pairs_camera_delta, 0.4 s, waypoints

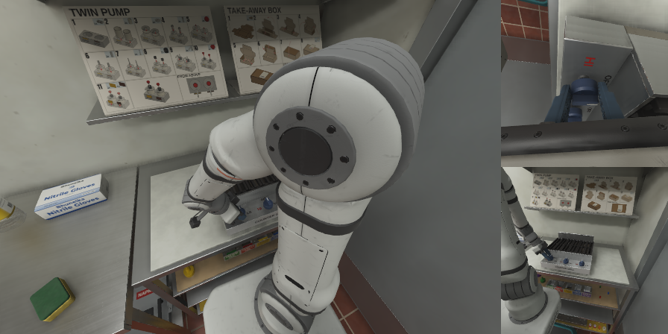R -42 161 620, 39 42 82, -62 -54 57, 36. Base. Camera 1542, 0 -73 -68

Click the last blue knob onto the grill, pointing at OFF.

position x=+1 y=+8 z=+7 rotation rx=+0.1 ry=+0.0 rz=+0.0 grip=-10 | base forward=+0 left=+0 turn_left=+0.0
